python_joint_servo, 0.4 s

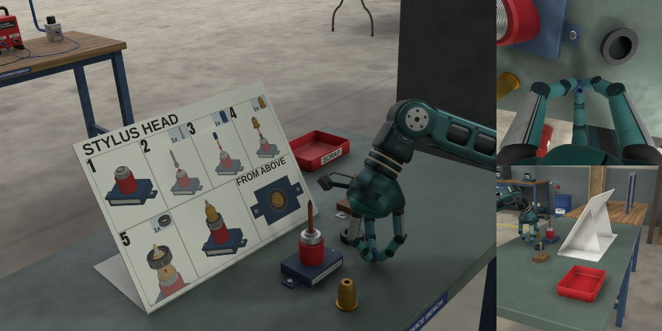R joints -39 18 95 23 -80 146, 404 317 884, 0 0 -100, -25 -97 0, 9, tips 0 -13 152, 11 6 152, -11 6 152. Torso joints 724. Camera -39 997 1448, 67 -60 -43, -69 -71 -8
arm.servo_j([-0.679, 0.315, 1.657, 0.402, -1.393, 2.550])
arm.gripper.move(0.009)
arm.move_thumb(0.000, -0.013, 0.152)
arm.move_index(0.011, 0.006, 0.152)
arm.move_middle(-0.011, 0.006, 0.152)
torso.move(0.724)

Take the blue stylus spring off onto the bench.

arm.servo_j([-0.679, 0.312, 1.645, 0.404, -1.379, 2.543])
arm.gripper.move(0.012)
arm.move_thumb(0.000, -0.016, 0.152)
arm.move_index(0.012, 0.006, 0.152)
arm.move_middle(-0.012, 0.006, 0.152)
